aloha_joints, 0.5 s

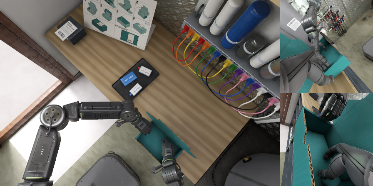R joints 62 32 -85 95 46 -46 28, 536 -25 16, 6 1 -100, 72 69 5, 37, tips 12 15 104, 20 64 105, 6 64 105, -8 34 55, -18 33 50. L joints 79 45 -92 87 113 -55 -59, 522 131 85, 4 0 -100, 0 100 0, 28, tips 13 -19 104, 18 -60 106, 4 -58 106, -10 -59 102, -23 -61 92. Torso joints 707. Base. Camera 492 118 1059, 16 15 -98, 70 -72 0
[1.370, 0.777, -1.609, 1.525, 1.968, -0.958, -1.037, 0.34, 0.013, -0.019, 0.104, 0.018, -0.060, 0.106, 0.004, -0.058, 0.106, -0.010, -0.059, 0.102, -0.023, -0.061, 0.092, 1.084, 0.555, -1.489, 1.651, 0.805, -0.804, 0.490, 0.46, 0.012, 0.015, 0.104, 0.020, 0.064, 0.105, 0.006, 0.064, 0.105, -0.008, 0.034, 0.055, -0.018, 0.033, 0.050, 0.707, 0.000, 0.000, 0.000]

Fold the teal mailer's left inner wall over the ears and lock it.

[1.453, 0.782, -1.639, 1.545, 2.002, -0.997, -1.000, 0.36, 0.012, -0.019, 0.104, 0.018, -0.059, 0.105, 0.003, -0.061, 0.105, -0.010, -0.059, 0.102, -0.023, -0.061, 0.092, 1.060, 0.556, -1.491, 1.639, 0.774, -0.774, 0.500, 0.51, 0.017, 0.012, 0.105, 0.020, 0.064, 0.105, 0.006, 0.064, 0.105, -0.008, 0.034, 0.055, -0.017, 0.033, 0.050, 0.704, 0.000, 0.000, 0.000]
